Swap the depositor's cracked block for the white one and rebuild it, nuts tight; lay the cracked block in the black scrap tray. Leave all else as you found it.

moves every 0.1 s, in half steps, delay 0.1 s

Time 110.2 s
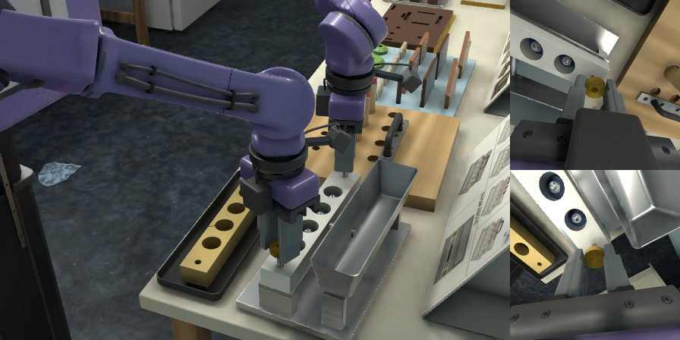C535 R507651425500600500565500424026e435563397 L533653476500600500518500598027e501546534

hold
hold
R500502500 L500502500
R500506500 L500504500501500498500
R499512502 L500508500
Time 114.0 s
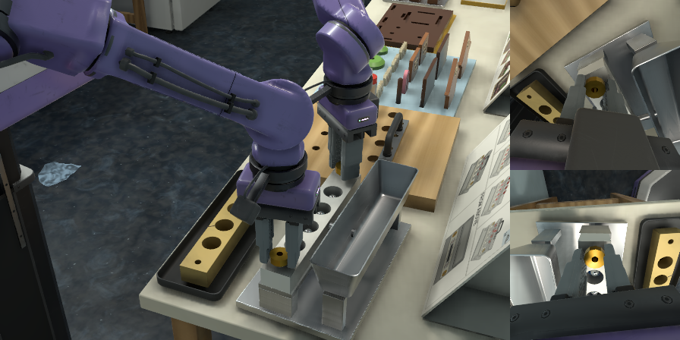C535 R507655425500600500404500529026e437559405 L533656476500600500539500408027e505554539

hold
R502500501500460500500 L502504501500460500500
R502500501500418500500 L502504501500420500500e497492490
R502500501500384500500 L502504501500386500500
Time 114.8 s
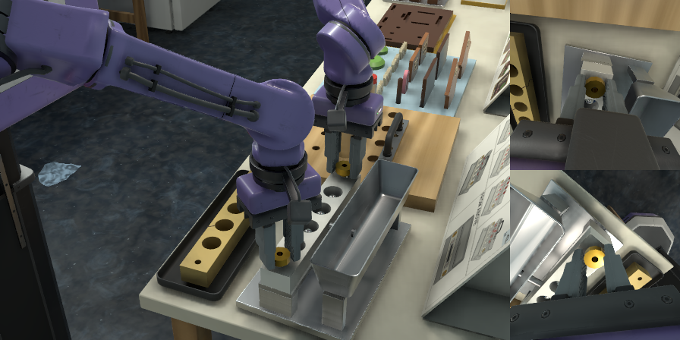C535 R507655425500600500418500442026e436562401 L533656475500600500596500473027e504552537

R502502501500374500500 L500502503500374500500e494486485
R502502501500374500500 L500502503500374500500
R500502500500376500500 L500502503500374500500
R500502500498376499500 L500502503501374498500
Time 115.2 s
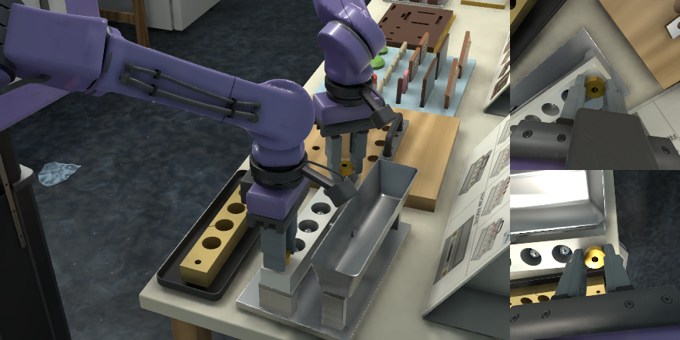C535 R507655425500600500479500402026e436563400 L533656475500600500589500545027e504550535

R500502500498376499500 L499502502501374498500
R502502501500374500500 L499502502501374498500e492486481
R502502501500388500500 L499502502501388498500
R502502501500456500500e500500503 L499502502501456498500
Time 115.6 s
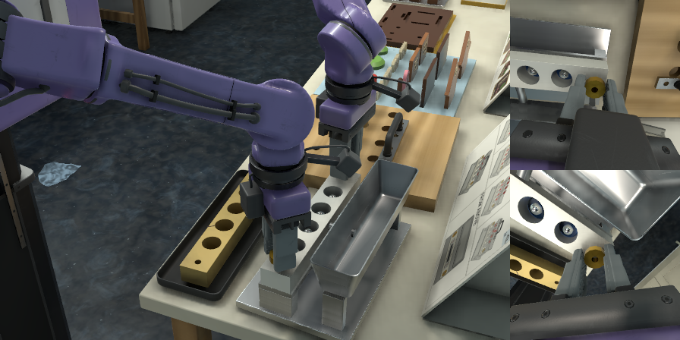C535 R507655425500600500548500412026e436565398 L533656476500600500537500593027e502548533

R502502501501536498500 L499504502500536500500
R502504501500596500500 L499504502502598501500
R502504501500620500500 L499504502502622501500e507512511
R502504501500624500500 L499504502502626501500
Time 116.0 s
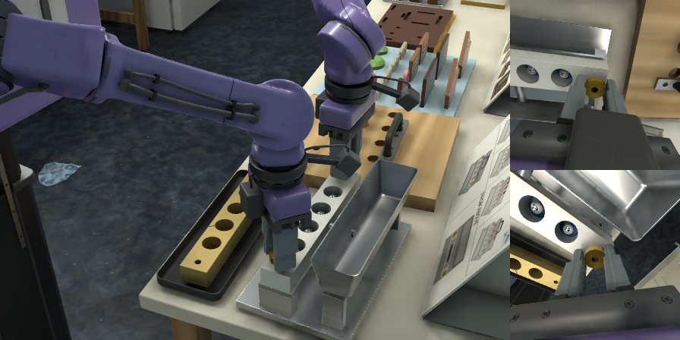C535 R507655425500600500517500401026e436564399 L533656475500600500565500576027e503549534

R502504501501626498500 L499504502502628501500
R502504501501626498500 L499504502502628501500
R502504501500626500500e502490514 L499504502502628501500
R502504501502626501500 L500504503502628501500
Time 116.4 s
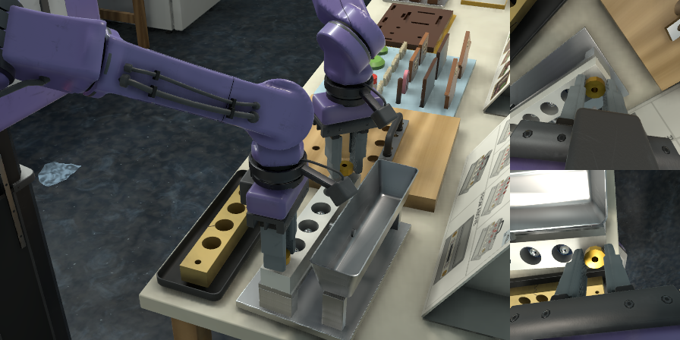C535 R507655425501600500447500415026e436563400 L533656475500600500599500512027e504551537

R502504501503628500500 L500504503502628501500e504508505
R500504500503628500500 L500504503502628501500
R500504500501628498500 L500504503502628501500
R500504500500626500500e504488518 L502504501502628501500
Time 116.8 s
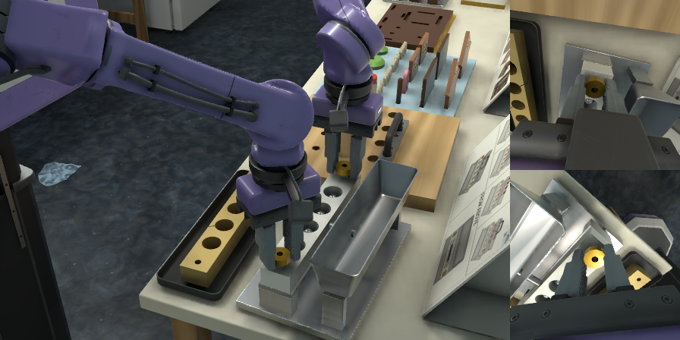C535 R507655425501600500404501473026e436561402 L533656475501600500582500443027e505553538

R500504500500620500500 L502504501502622501500
R502504501500586500500 L502504501502588501500
hold
hold
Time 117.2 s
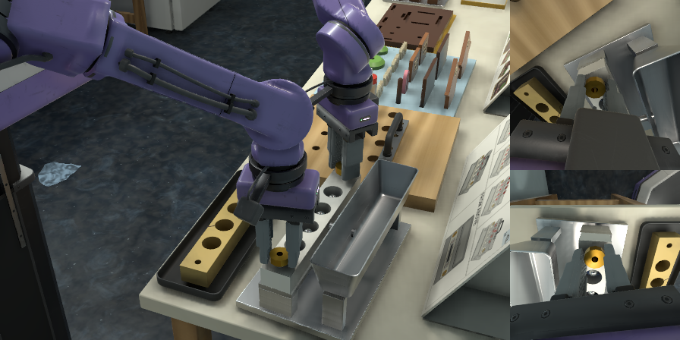C535 R507655425501600499404501528026e437559405 L533656476500600500540500408027e505554539

hold
hold
R503500500 L503500500500500500500
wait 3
R500500500 L500500500500500500500
hold
hold
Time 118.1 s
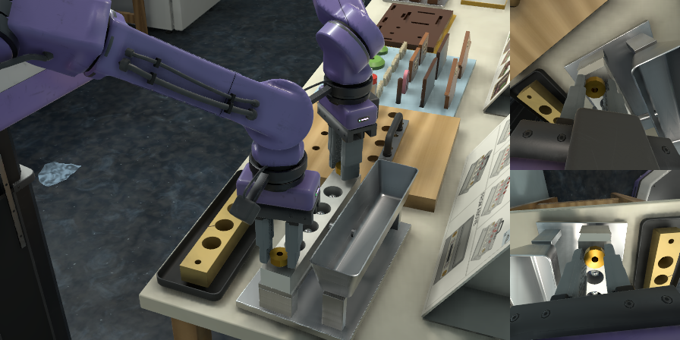C535 R507655425501600500404501529026e437559405 L533656476500600500539500408027e505554540

hold
R500500500500500500511 L500500500500500500510
hold
hold
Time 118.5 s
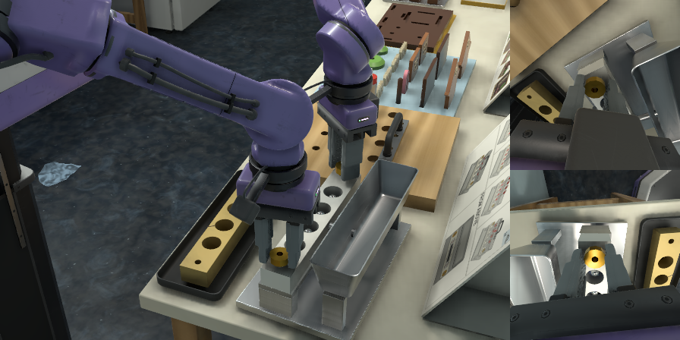C535 R507655425501600500404501529037e437559405 L533656476500600500539500408037e505554540

hold
R500500500500490500500 L500500500500492500500
R500502500500450500500 L500502500502452501500
R500502500500406500500 L502502501502408501500
R500502500500372500500 L502502501500372500500
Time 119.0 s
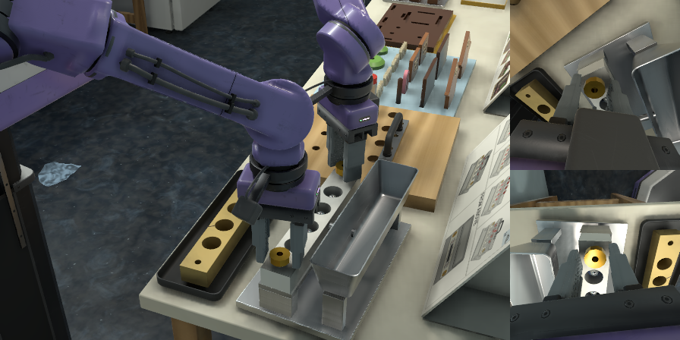C535 R507656425500600500401500515037e437560404 L533656476500600500551500414037e505554539

R500500500500362500500 L500500500501360498500e496490492
R500500500500358500500 L500500500500358497500
R500500500500358500500 L500500500500358500500e494486488
R500500500500358500500 L500500500498358499500
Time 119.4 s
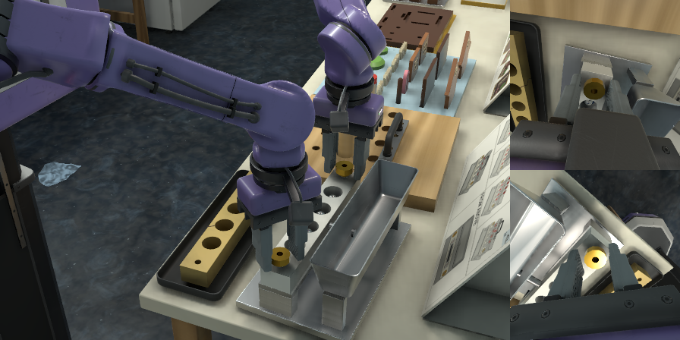C535 R507656425500600500421500439037e436563400 L533656476500600501597500477037e505552538

R499500502500358500500e499508492 L500498500500358500500
R500500500498358499500 L500498500501358498500
R498500499498356499500 L500498500501358498500
R498500499500358500500 L497500500500356497500e492484484
